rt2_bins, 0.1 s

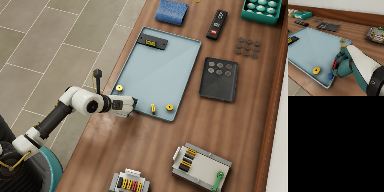R 522 -380 33, 47 32 -82, 56 -83 0, 21, tips 15 21 124, 15 71 126, 7 44 75, -10 40 66, -21 39 60. Base. Camera 41 -933 1192, 39 38 -84, 69 -72 0

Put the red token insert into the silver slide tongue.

0 128 128 128 128 128 128 216 128 129 128 128 127 128 128 128 128 128 128 128 128 128 128 128 128 128
